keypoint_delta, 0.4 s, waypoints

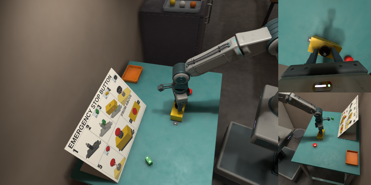R 106 821 585, -1 100 0, -13 -1 99, 47. Base. Camera 893, -9 77 64, 99 11 0

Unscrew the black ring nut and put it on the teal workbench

R501500500493500547505500453 B500500500
